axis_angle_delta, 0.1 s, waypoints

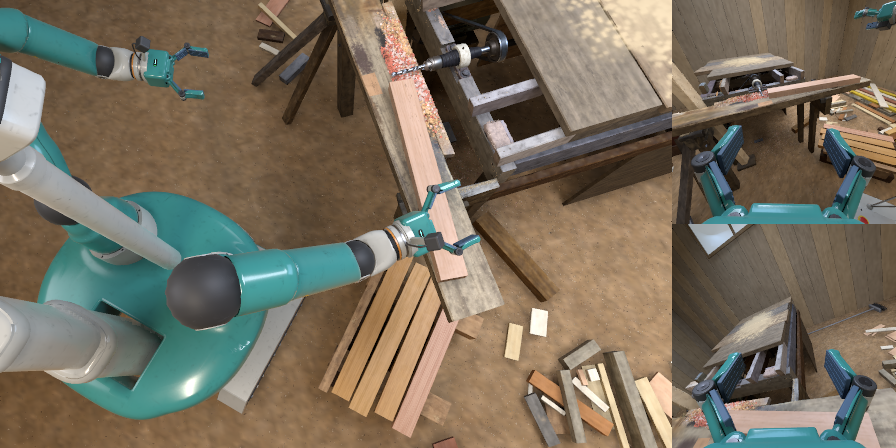R 383 -556 1021, 80 -60 -7, -57 -72 -40, 96. L 473 112 898, 44 -89 -15, -90 -42 -13, 96. Camera 39 -467 1765, 27 14 -95, 46 -89 0

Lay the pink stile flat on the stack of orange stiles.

right position: -0.1 0.0 -1.1
left position: 0.0 0.0 -1.1
